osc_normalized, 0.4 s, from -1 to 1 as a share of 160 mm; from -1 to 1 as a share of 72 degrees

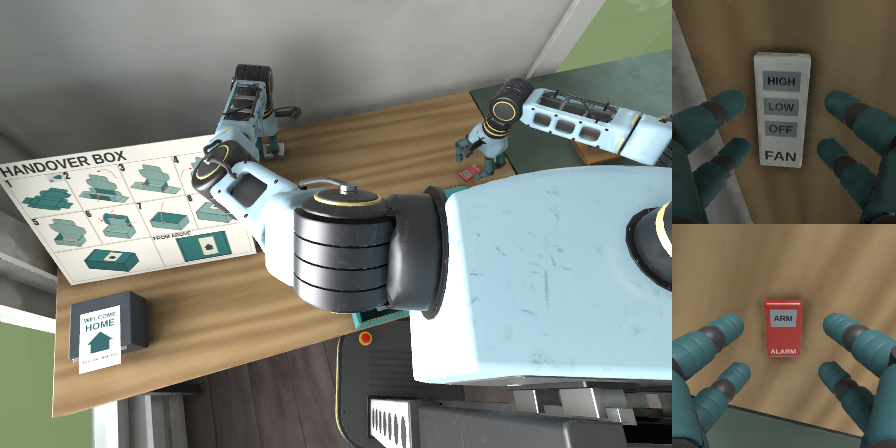R 497 -103 838, 2 -2 -100, 78 62 0, 48, tips 19 -32 131, 19 32 131, -19 32 131, -19 -32 131. L 542 430 830, 7 4 -100, -98 -16 -8, 48, tips 19 33 130, 19 -32 131, -19 -31 131, -19 31 131. Base. Camera -47 249 1607, 42 0 -91, 3 -100 2

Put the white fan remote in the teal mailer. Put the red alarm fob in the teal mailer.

[0.011, -0.009, -0.163, 0.000, 0.000, -0.002, 0.33, 0.000, 0.013, 0.000, 0.000, -0.024, 0.002, 0.000, -0.023, 0.002, 0.000, 0.021, 0.002, 0.012, 0.006, -0.131, 0.000, 0.000, 0.000, 0.10, 0.000, 0.000, 0.000, 0.000, 0.000, 0.000, 0.000, 0.000, 0.000, 0.000, 0.000, 0.000, 0.000, 0.000, 0.000]
